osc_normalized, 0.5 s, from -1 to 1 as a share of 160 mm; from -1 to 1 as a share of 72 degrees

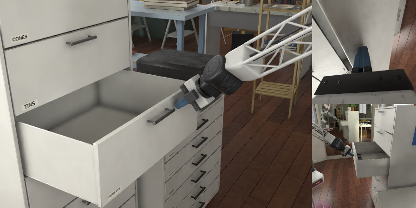R 487 357 298, 55 53 -65, -46 -46 -76, 0. Camera -661 698 791, 90 -20 -38, -22 -97 -1

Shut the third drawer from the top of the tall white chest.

[0.042, 0.053, -0.023, 0.004, 0.000, 0.002, 1.00]
